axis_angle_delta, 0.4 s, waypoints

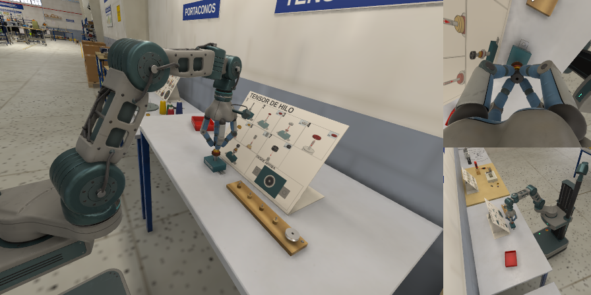R 586 -52 102, -1 0 -100, -85 52 1, 21, tips 0 -20 156, 20 0 157, 0 20 157, -20 0 157. Base. Camera 141 -557 415, 61 66 -44, 77 -63 12

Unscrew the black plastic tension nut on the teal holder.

position: 0.0 0.0 0.1; rotation: -0.01 -0.02 1.00 22.0; gripper: 0.6; thumb: 0.0 0.6 -0.3; index: -1.2 0.0 -0.6; middle: 0.0 -1.0 -0.5; ring: 1.2 0.0 -0.6
base: 0.0 0.0 0.0
